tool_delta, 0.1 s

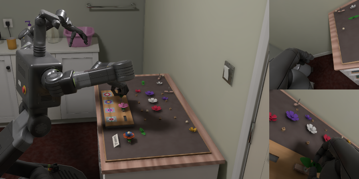R -62 828 1626, 14 99 0, 99 -14 1, 2, tips 18 34 106, 18 58 108, 6 44 67, -10 41 60, -22 40 55. L -369 629 2010, 0 100 0, -84 0 -54, 96, tips 15 12 123, 21 -106 124, 4 -106 125, -13 -107 122, -28 -104 102. Base. Camera 893, 1 43 90, 100 -2 0

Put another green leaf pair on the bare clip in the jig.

R500499506500500500498t500502499i501496498m500500500r500500499l501501500 B500500500
